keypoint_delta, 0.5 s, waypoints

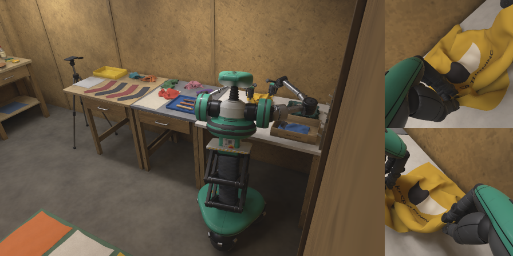R 578 1019 2099, -16 98 14, 2 -14 99, 0, tips 12 46 124, 22 49 125, 2 47 125, -13 47 122, -27 49 110. L 438 1070 2158, 8 100 3, -61 7 -79, 0, tips 15 -36 125, 22 -51 126, 5 -51 126, -13 -47 122, -28 -49 109. Base. Camera 1164, -3 53 85, 100 5 0

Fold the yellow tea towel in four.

R481486476512501503517501503t507529484i496482492m502492496r500500500l500500500 L454448499512500510507499502t504466484i497520491m500510495r500500500l500500500 B500500500
